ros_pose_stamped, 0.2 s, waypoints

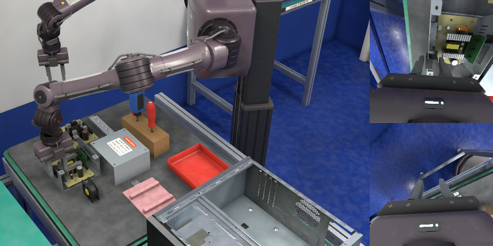R 631 -204 117, -1 -1 -100, -100 -7 1, 41. L 606 282 72, 0 0 -100, -87 -50 0, 38. Base. Camera 389 1519 1183, -12 -78 -61, -99 14 2
right_pose: {position: {x: 0.6305, y: -0.2041, z: 0.1173}, orientation: {x: 0.731, y: -0.682, z: -0.001, w: 0.006}}
right_gripper: {position: 0.0406}
left_pose: {position: {x: 0.6060, y: 0.2816, z: 0.0724}, orientation: {x: 0.865, y: -0.501, z: 0.001, w: 0.001}}
left_gripper: {position: 0.0379}
base: {forward: 0.0000, left: 0.0000, turn_left: 0.000}

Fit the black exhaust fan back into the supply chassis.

right_pose: {position: {x: 0.6304, y: -0.2042, z: 0.1176}, orientation: {x: 0.731, y: -0.682, z: -0.001, w: 0.005}}
left_pose: {position: {x: 0.6056, y: 0.2814, z: 0.0728}, orientation: {x: 0.865, y: -0.501, z: 0.002, w: 0.001}}
left_gripper: {position: 0.0429}
base: {forward: -0.0001, left: 0.0001, turn_left: 0.000}
